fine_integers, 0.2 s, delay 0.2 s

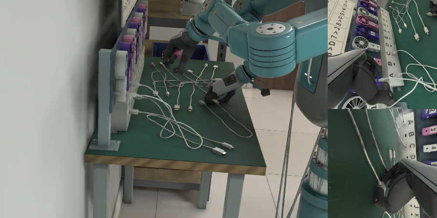R 368 -210 0, 21 -50 -84, 92 39 0, 4, tips 18 33 106, 18 61 107, 7 43 72. L 530 56 191, 35 20 -92, -49 87 0, 15, tips 17 -26 106, 17 -68 108, 6 -44 74. Base. Camera 526 1307 605, 1 -92 -39, -100 -4 6
36783,-20953,-25,14541,21913,-4268,420,1766,3280,10593,1826,6075,10735,658,4326,7164,53011,5622,19097,-6981,26490,1469,1537,1728,-2573,10647,1704,-6849,10771,626,-4372,7425,0,0,0

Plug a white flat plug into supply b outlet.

37053,-20924,1892,14334,22060,-4252,0,1995,5304,9422,2266,4068,9464,658,4328,6704,53056,5597,19092,-6981,26491,1472,1575,1717,-2633,10608,1752,-6849,10766,623,-4374,7438,1,2,0
